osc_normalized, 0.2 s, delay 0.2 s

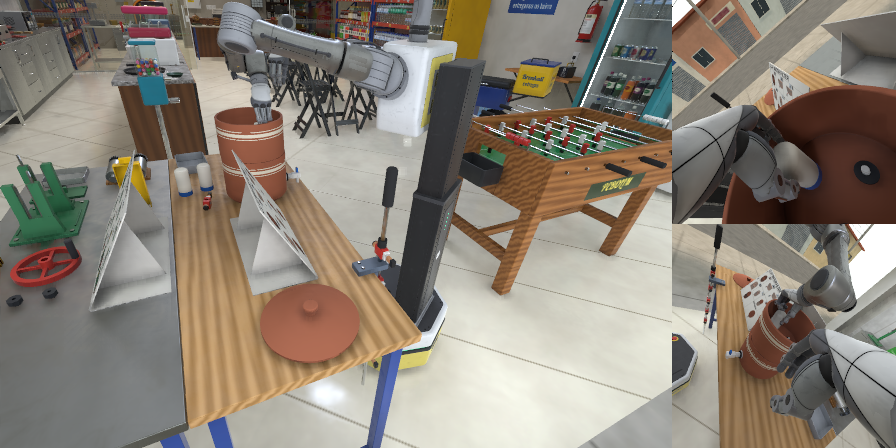R 645 17 1189, 0 0 -100, -27 96 0, 36, tips 14 25 134, 25 77 136, 6 77 136, -11 43 71. L 502 309 1091, 0 0 -100, 78 -63 0, 37, tips 13 -14 134, 16 -88 136, 7 -47 80, -11 -43 71. Base. Camera -402 1214 1481, 44 -72 -54, -84 -54 4

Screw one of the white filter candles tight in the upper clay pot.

[0.000, 0.000, 0.000, 0.000, 0.000, 0.000, 0.30, 0.000, 0.000, 0.000, 0.000, 0.000, 0.000, 0.000, 0.000, 0.000, 0.000, 0.000, 0.000, -0.006, 0.001, 0.000, 0.003, -0.002, 0.620, 0.28, 0.000, 0.000, 0.000, 0.000, 0.000, 0.000, 0.000, 0.000, 0.000, 0.000, 0.000, 0.000, 0.000, 0.000, 0.000]
